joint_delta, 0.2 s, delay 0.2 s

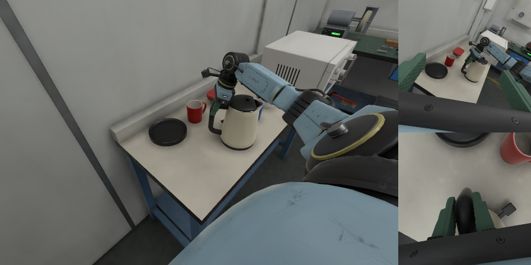R joints 29 59 -11 68 -107 87 -54, 460 -563 158, 24 21 -95, 66 -75 0, 24. L joints 41 32 -17 136 -101 61 11, 375 49 489, 34 -93 -11, -92 -36 17, 110. Torso joints 387. Camera 77 -61 606, 50 -55 -67, -74 -68 0

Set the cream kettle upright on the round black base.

R421547506583597547278477 L501500499500499500501500
